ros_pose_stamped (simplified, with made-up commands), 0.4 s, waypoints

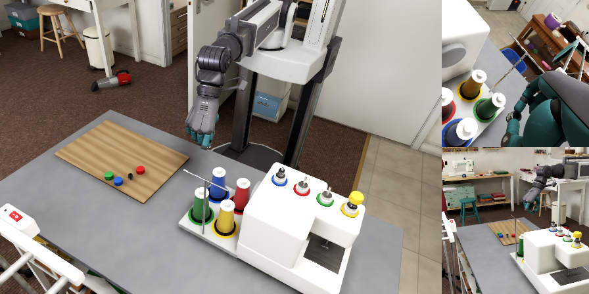R 657 150 238, -8 -2 -100, 94 34 -8, 0, tips 18 34 104, 19 60 105, 7 33 73, -8 29 66, -17 31 59. Base. Camera 1201 523 798, -65 -39 -65, -56 82 6
pose: {position: {x: 0.6572, y: 0.1499, z: 0.2378}, orientation: {x: -0.575, y: -0.817, z: 0.031, w: 0.030}}
gripper: {position: 0.0000}
thumb: {thumb_x: 0.0178, thumb_y: 0.0342, thumb_z: 0.1040}
index: {index_x: 0.0193, index_y: 0.0603, index_z: 0.1047}
middle: {middle_x: 0.0065, middle_y: 0.0328, middle_z: 0.0732}
ring: {ring_x: -0.0078, ring_y: 0.0290, ring_z: 0.0661}
little: {little_x: -0.0169, little_y: 0.0311, little_z: 0.0585}
base: {forward: 0.0000, left: 0.0000, turn_left: 0.000}

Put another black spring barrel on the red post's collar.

pose: {position: {x: 0.6254, y: 0.2897, z: 0.2775}, orientation: {x: -0.489, y: -0.871, z: 0.028, w: 0.023}}
thumb: {thumb_x: 0.0175, thumb_y: 0.0351, thumb_z: 0.1020}
index: {index_x: 0.0200, index_y: 0.0551, index_z: 0.1022}
middle: {middle_x: 0.0065, middle_y: 0.0328, middle_z: 0.0730}
ring: {ring_x: -0.0080, ring_y: 0.0290, ring_z: 0.0650}
little: {little_x: -0.0161, little_y: 0.0314, little_z: 0.0591}
